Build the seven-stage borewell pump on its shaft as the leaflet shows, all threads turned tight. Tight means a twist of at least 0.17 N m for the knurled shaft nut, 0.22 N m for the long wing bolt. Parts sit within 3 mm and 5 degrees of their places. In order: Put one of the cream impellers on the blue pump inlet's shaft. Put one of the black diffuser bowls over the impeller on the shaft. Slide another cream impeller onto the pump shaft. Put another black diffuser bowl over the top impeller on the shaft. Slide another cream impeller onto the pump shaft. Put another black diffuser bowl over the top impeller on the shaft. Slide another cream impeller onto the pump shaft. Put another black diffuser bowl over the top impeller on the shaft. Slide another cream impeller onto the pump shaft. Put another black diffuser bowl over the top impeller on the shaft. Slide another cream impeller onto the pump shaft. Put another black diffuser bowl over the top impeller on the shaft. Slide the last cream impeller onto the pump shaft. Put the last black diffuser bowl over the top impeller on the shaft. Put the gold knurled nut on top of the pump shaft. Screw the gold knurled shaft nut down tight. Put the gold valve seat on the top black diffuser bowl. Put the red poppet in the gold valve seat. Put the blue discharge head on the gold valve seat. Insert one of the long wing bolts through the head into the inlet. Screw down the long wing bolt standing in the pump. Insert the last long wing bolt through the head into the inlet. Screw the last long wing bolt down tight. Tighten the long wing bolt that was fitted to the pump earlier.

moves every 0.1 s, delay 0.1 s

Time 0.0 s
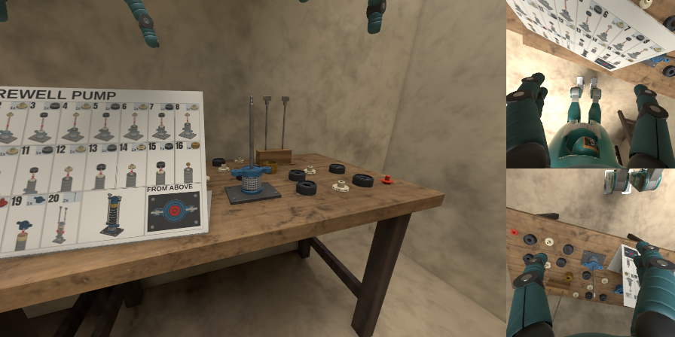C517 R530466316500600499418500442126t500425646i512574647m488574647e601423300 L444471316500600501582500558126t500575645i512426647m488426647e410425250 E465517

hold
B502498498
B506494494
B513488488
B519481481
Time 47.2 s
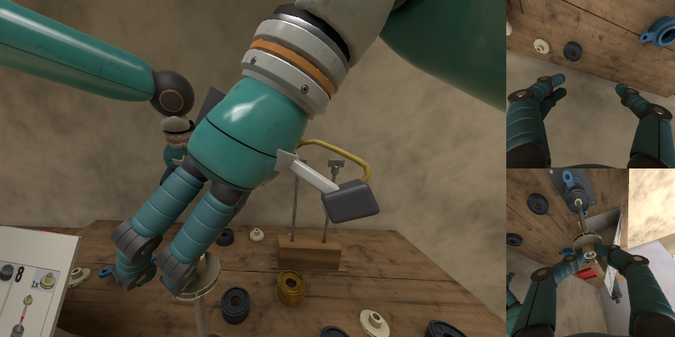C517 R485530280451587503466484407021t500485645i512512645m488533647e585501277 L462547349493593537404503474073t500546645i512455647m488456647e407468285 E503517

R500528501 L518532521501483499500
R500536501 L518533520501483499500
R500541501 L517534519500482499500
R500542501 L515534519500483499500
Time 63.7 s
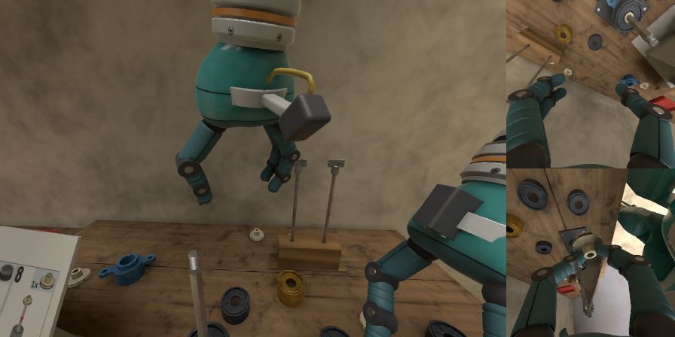C517 R522540270452587485497482402021t500485645i512513644m488533646e618493256 L489519304491592537407505464073t500546645i512455647m488455647e418448286 E503517

R463461509499497500500 L454490523500524502500
R462462509500496501500 L454491523500524502500
R460464509500496501500 L453492522501524502500
R459467510500496501500e459481531 L453492522501524501500e454499465
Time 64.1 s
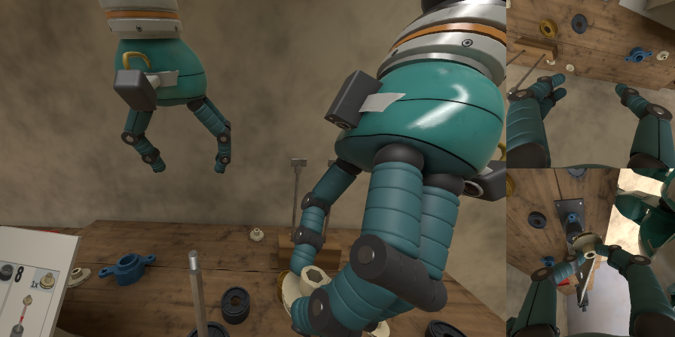C517 R505523274454587482503481402021t500485645i512513644m488533646e602488272 L469514314503592538400503500073t500546645i512455647m488455647e393449274 E503517

R456473511500497500500 L454492522500524501500e461499465
R455481511500497500500 L455493522500523502500e469501469
R464494509 L462494519501518502500
R477505506500499501500 L471496514501512501500
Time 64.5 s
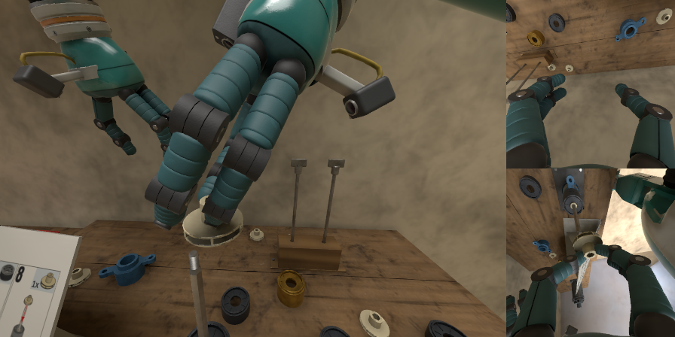C517 R486513279455587480508481402021t500485645i512513644m488533646e584482282 L449511323514593535406501534073t500546645i512455647m488455647e379449260 E503517

R489506503 L485497508500506501500
L496499502500502501500
L500500500
L500500500
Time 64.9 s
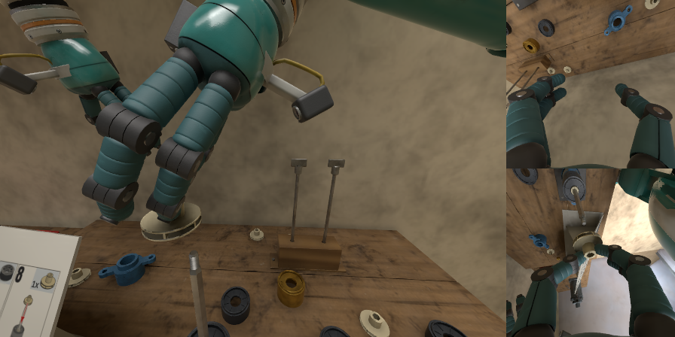C517 R482515280454587479508481402021t500485645i512513644m488533646e581483283 L443510326516593534409500541073t500546645i512455647m488455647e377449258 E503517

R501500500500499500500
R506504499501494499500
R510508499501489498500
R508512500500487498500
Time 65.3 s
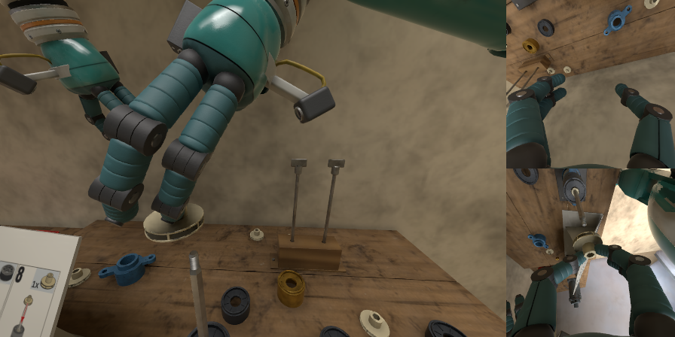C517 R483515279456587478512482402020t500485645i512513644m488533646e581483283 L443510326516593534409500541073t500546645i512455647m488455647e378449258 E503517

R503514500500489499500
R501515500500494499500
R500513500
R500512500
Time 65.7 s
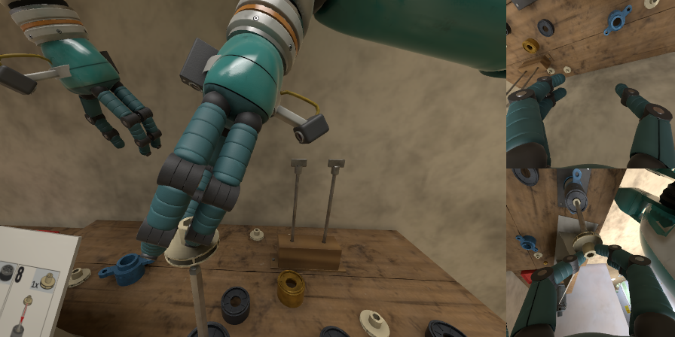C517 R485522279461588472526481405020t500485645i512513644m488533646e580487282 L443510326515593534409500541073t500546645i512455647m488455647e378449258 E503517

R500512500
R500512500
R500513500
R500514500
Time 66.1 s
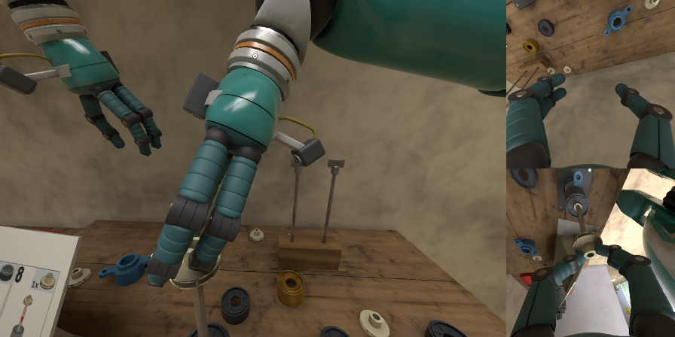C517 R485527279461588472526481405020t500485645i512513644m488533646e580490281 L443510326515593534409500541073t500546645i512455647m488455647e378449258 E503517

R500516500
R501522500
R501529500
R501535500
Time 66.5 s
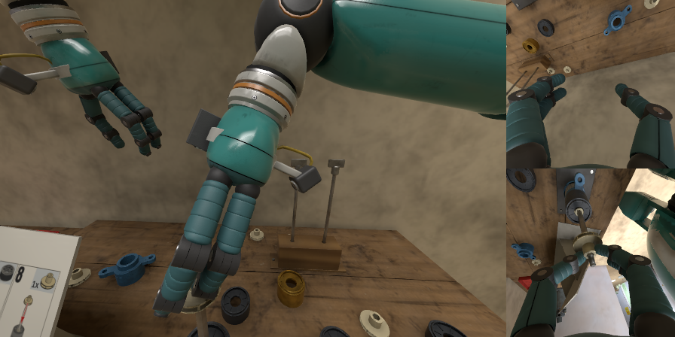C517 R485536279461588472526481405020t500485645i512513644m488533646e581496280 L443510326516593534409500541073t500546645i512455647m488455647e378449258 E503517

R501538500
R501534500
R501528500501500499500
R501520500
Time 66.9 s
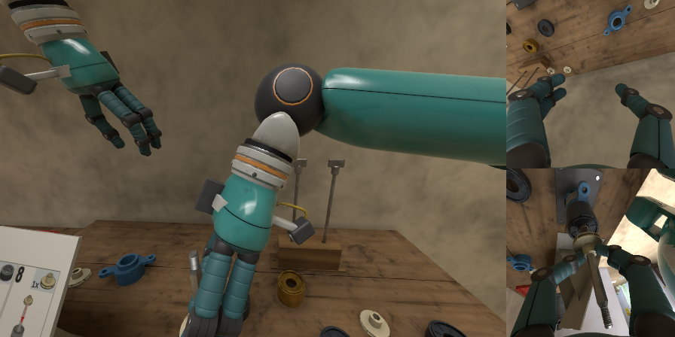C517 R485551279461588472527481405020t500485645i512513644m488533646e581504277 L443510326515593534409500541073t500546645i512455647m488455647e378449258 E503517

R501514500
R501510500500500500500
R501508500500499500500
R501504500500494500500
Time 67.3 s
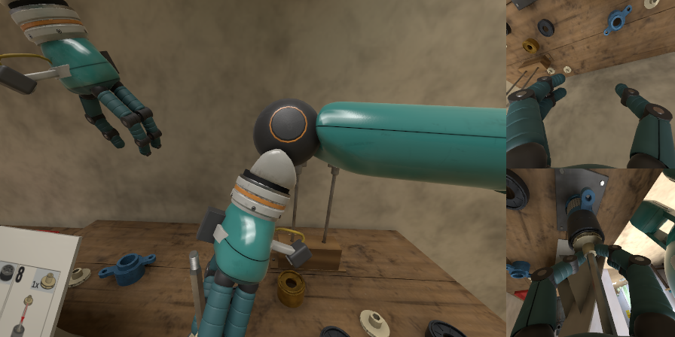C517 R485556279461588472527482405020t500486644i512513644m488533646e580506276 L443510326516593534409500541073t500546645i512455647m488455647e378449258 E503517

R501502500500489499500e492495505
R501502499499486499500
R501502499499486499500
R501501499500491500500
